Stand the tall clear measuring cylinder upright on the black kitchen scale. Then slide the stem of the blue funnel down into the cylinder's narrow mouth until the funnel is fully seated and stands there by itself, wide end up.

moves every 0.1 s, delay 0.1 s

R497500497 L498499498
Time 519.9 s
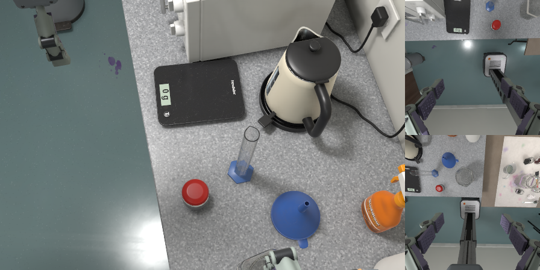C569 R524623245500600500520500402106e456593207 L451637346500600500520500402106e369582337

R497502497e502505501 L499501498
R497507497e502511501 L499506498e503506499
R497516497e502519500 L499515498e503514499
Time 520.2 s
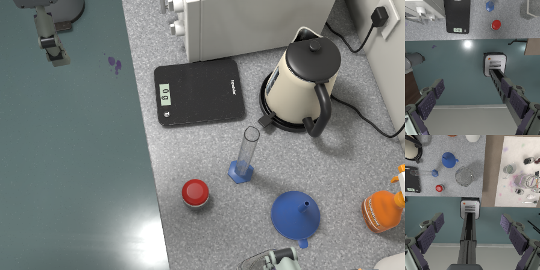C569 R524623245500600500520500402106e457593207 L451638346500600500520500402106e369582337

R497525497e500524500 L498524499e502523500
R497533497e501530501 L498532499e502530502
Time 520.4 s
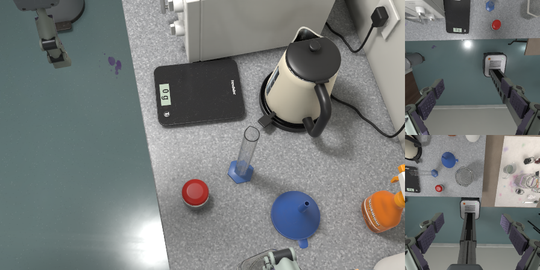C569 R524625245500600500520500402106e457595207 L451639346500600500520500402106e369584337

R497535498e501533501 L499534499e502533502
R497535498e502535501 L499534498e502532501
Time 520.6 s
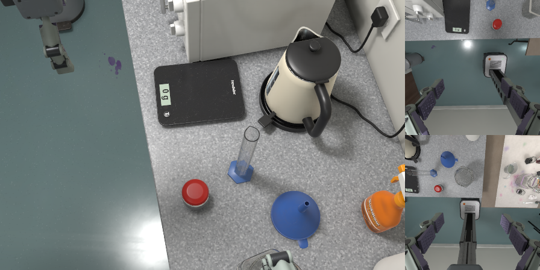C569 R524629245500600500520500402106e456599207 L451644346500600500520500402106e369589338

R497533497e502535501 L499532498e502531500
R497532497e502535500 L498531498e502530500
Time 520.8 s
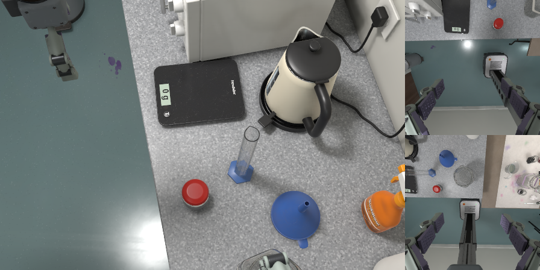C569 R524635245500600500520500402106e456604207 L451650346500600500520500402106e369594338

R497532496e502535500 L498530498e502530500
R497531497e502534500 L498529498e502529499
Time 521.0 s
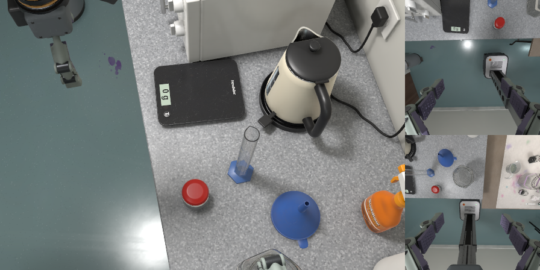C569 R524640245499600500520500402106e456609207 L451655346500600500520500402106e369599338

R497530497e502534500 L498529498e503528498
R497526497e501533500 L499525499e503526496
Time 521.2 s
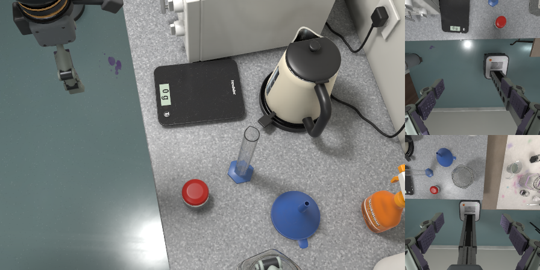C569 R524645245500600500520500402106e456614207 L451660346500600500520500402106e369604338

R497519497e502529500 L499519499e503519496
Re503520500
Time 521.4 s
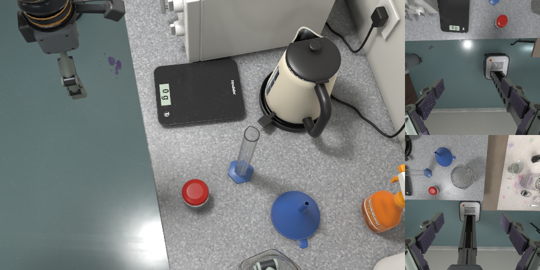C569 R524650245500600500520500402106e456618207 L451664346500600500520500402106e369609338

hold
hold
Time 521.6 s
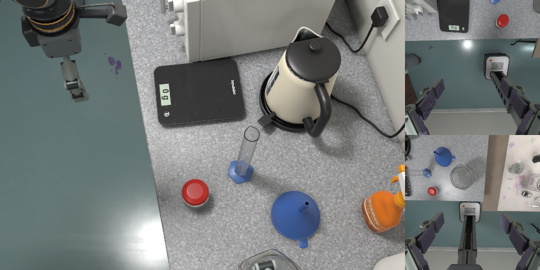C569 R524652245500600500520500402106e456622207 L451667346500600500520500402106e369611337

hold
L504511505501500497500
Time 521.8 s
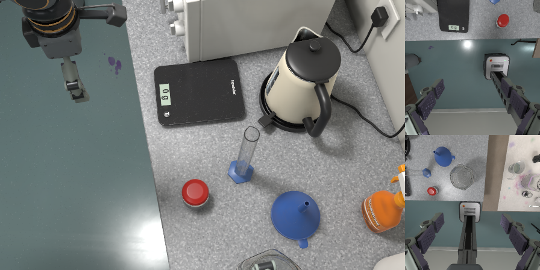C569 R524652245500600500520500402106e457623207 L451667346500600500520500402106e369612337

L511524511502499494496
L519541518504499489500
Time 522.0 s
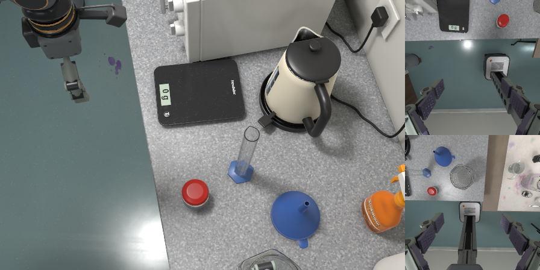C569 R524652245500600500520500402106e457623207 L451668346500600500520500402106e369612338

L526553521505498486493
L531561519506498483500
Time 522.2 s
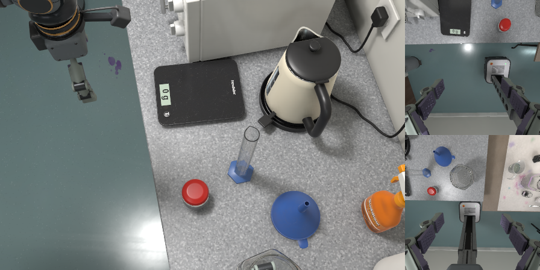C569 R524652245500600500520500402106e457623207 L454673349505600501521500402105e369617341

L535563514507497481497
L537560506507497480500
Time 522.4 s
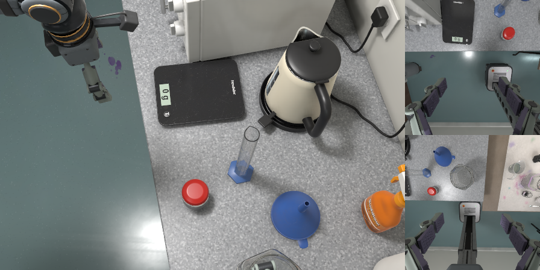C569 R524652245500600500520500402106e457623207 L458682352513599504522501402099e369627347

L538555499507497480497e506586518
L539549492507498480500e508587509
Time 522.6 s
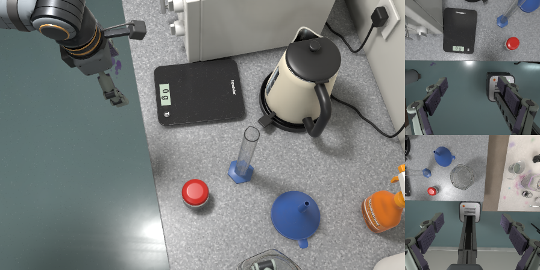C569 R524652246500600500520500402106e457623207 L464693354523597507523501403096e369641352

L539543486507498480500e511593502
L539536481507498479500e514597492
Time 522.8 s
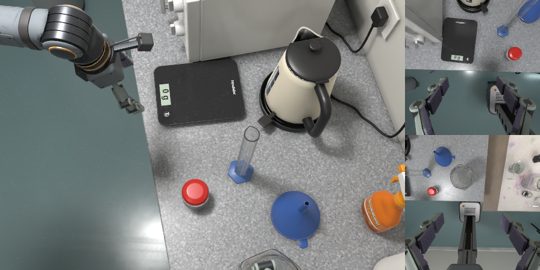C569 R524652245500600500520500402106e457623207 L470701354532594510525502403093e371654354

L538529478507497479495
L538523475507497479500
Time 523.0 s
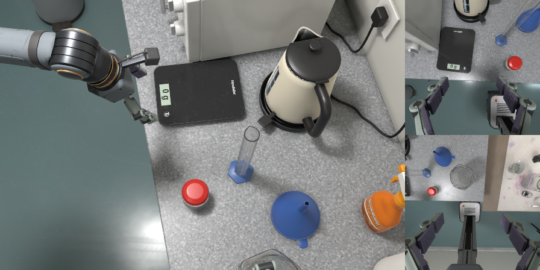C569 R524652245500600500520500402106e457623207 L477708351542590513526502403093e372669354

L537517474507497479496
L537511473507497479500
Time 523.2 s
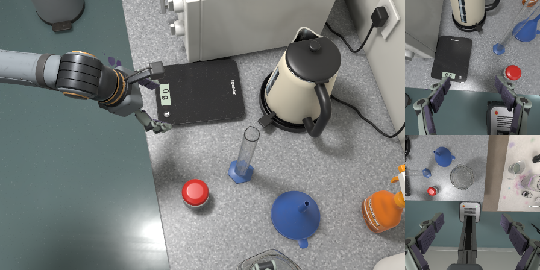C569 R524652245500600500520500402106e457624207 L483712348552584517527502404088e375683351

L536506473507497479497
L535501473507497479500
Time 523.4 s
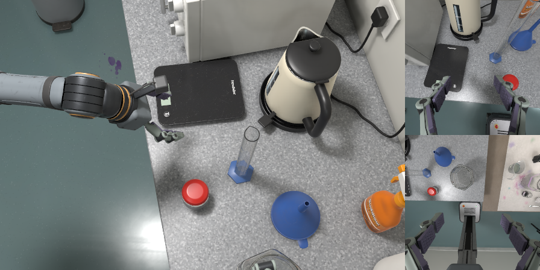C569 R524652245500600500520500402106e457624207 L488715344560577520529502404084e378696345

L535498473507497479500
L534494472507496479497
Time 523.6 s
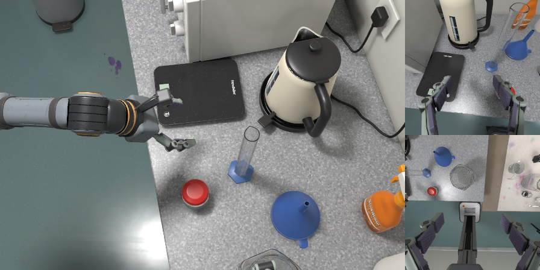C569 R524652245500600500520500402106e457624207 L494715340568569523530502405081e381707337

L534490470508496479495
L532486469508497479500
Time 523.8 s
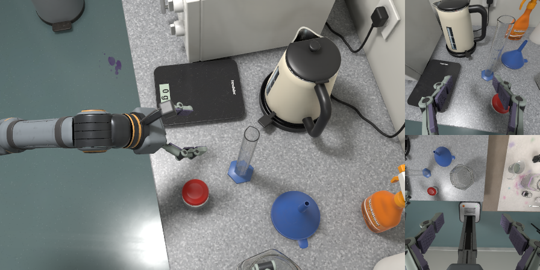C569 R524652245500600500520500402106e457624207 L500715336575561526532501405078e385717327

L530483469507497480500
L524483473506498483500
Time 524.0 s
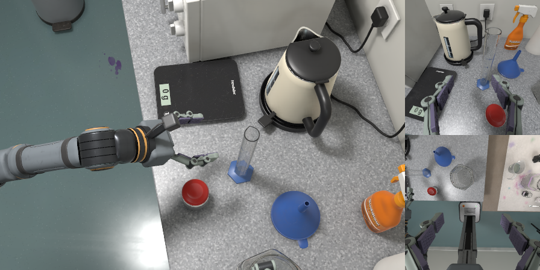C569 R524652245500600500520500402106e457624207 L505713331581551530534501406076e389725314

L517485478505498486500
L510489485
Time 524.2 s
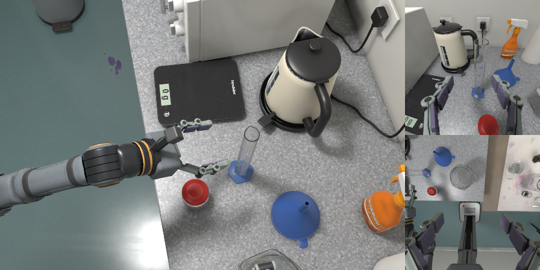C569 R524652245500600500520500402106e457624207 L509711326585542532535500406076e392729303

L504494492502499495500
hold
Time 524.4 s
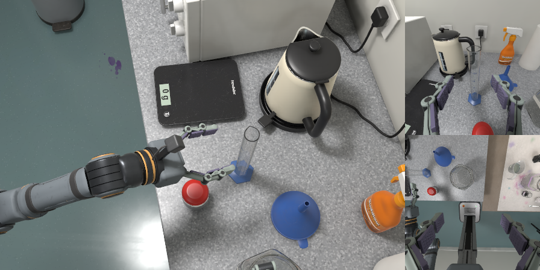C569 R524652245500600500520500402106e457624207 L512709324587536534536500407076e393731296

hold
hold
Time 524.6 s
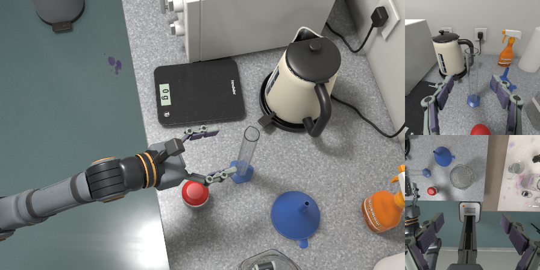C569 R524652245500600500520500402106e457624207 L512708323587534535537500407076e393731294

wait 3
L499498498
L498497498
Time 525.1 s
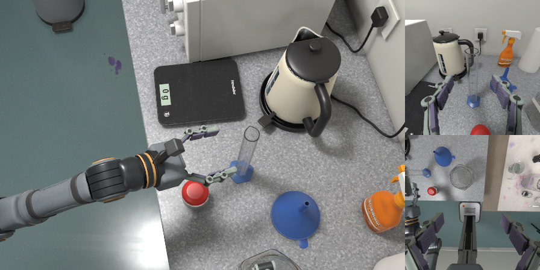C569 R524652245500600500520500402106e457624207 L512708323587534535537500407076e393731294

hold
hold
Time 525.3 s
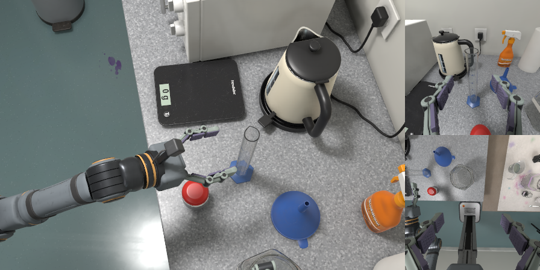C569 R524652245500600500520500402106e457624207 L512708323587534535537500407076e393731294

hold
L504500501
